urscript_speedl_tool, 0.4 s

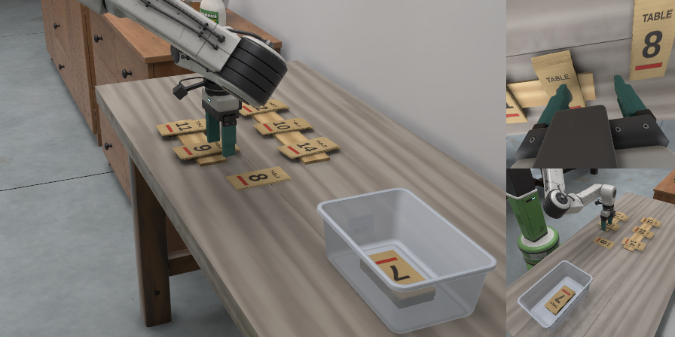R -70 651 1463, 0 100 0, 43 -1 -90, 76. Base. Camera 1498, 0 44 90, 100 0 0

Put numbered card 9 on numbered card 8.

speedl(in_tool([-0.043, -0.116, 0.000, 0.00, -0.02, -0.05]), a=5)
rq_move(50)
set_base([0.000, 0.000, 0.000])
